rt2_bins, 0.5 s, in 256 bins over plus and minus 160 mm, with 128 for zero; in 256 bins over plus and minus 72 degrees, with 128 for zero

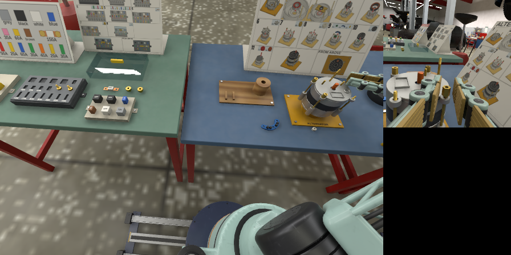R 605 -392 970, 42 90 -14, 91 -42 0, 24. Base. Camera 49 214 1443, 53 3 -85, 7 -100 0

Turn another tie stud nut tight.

0 130 132 132 92 144 127 221 128 128 128
